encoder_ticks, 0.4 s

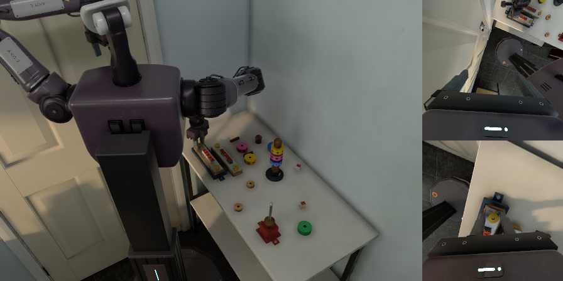R joints 66 31 -106 85 -60 -18 -93, 428 -142 48, 0 -1 -100, 82 -57 0, 34. L joints -9 146 58 122 -76 64 122, 323 140 584, 0 0 -100, -70 -71 0, 110. Torso joints 903. Base. Camera -788 -274 1227, 72 5 -69, 1 -100 -5
2804,2404,842,3020,1364,1842,988,34,1949,3713,2710,3434,1185,2782,3437,110,903,0,0,2048

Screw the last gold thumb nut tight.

2836,2395,793,3026,1389,1866,766,0,1949,3713,2711,3434,1185,2782,3437,110,903,0,0,2048
